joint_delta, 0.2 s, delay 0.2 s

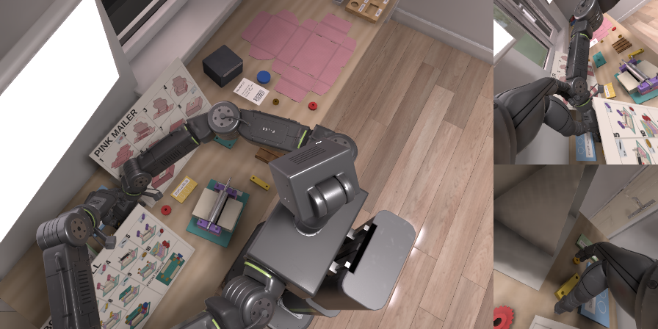R joints 87 -6 -107 60 112 -40 -28, 520 188 75, 2 -1 -100, 11 99 -1, 81, tips 13 -10 103, 20 89 104, 5 90 106, -8 34 56, -18 33 50. L joints 130 63 -113 106 128 -66 -31, 462 209 325, 0 0 -100, -35 93 1, 40, tips 12 -13 104, 20 -66 105, 6 -66 105, -8 -34 55, -18 -33 50. Torso joints 676. Base. Camera 84 235 1178, 19 -33 -92, -84 -54 2

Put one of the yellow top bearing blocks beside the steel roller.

R449449532412377505569500t500500500r500500500l500500500 L500499500500501500500499t500501500i500500500m500500500r500500500l500500500 B500500500
